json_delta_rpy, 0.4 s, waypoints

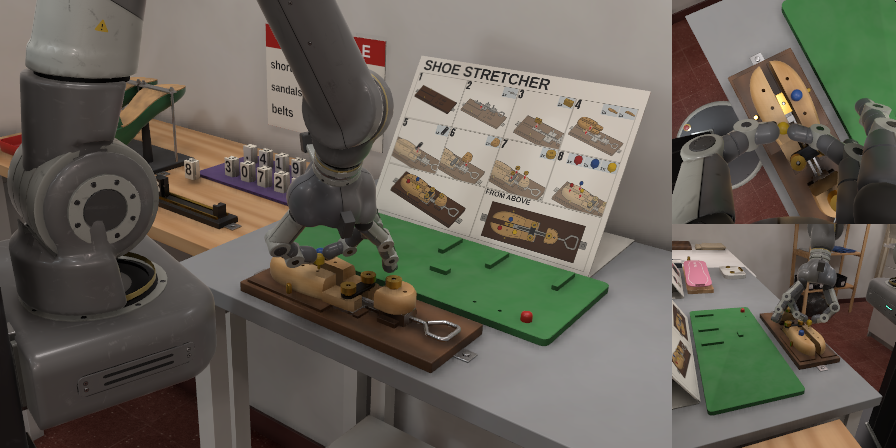R 399 88 76, 16 44 -88, 96 -26 4, 8, tips 0 -18 158, 30 96 176, 0 14 161, -30 95 176. Camera -159 -745 547, 53 75 -39, 82 -57 1

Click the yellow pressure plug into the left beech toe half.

{"arm": {"position": {"x": 1.1, "y": 1.6, "z": 0.0}, "rotation": {"roll": 3.3, "pitch": 0.5, "yaw": 0.1}, "grip": 0.00, "thumb": {"thumb_x": 0.0, "thumb_y": 3.9, "thumb_z": -2.0}, "index": {"index_x": 0.0, "index_y": 5.5, "index_z": -2.7}, "middle": {"middle_x": 0.0, "middle_y": -5.6, "middle_z": -2.4}, "ring": {"ring_x": 0.0, "ring_y": 5.5, "ring_z": -2.0}}}
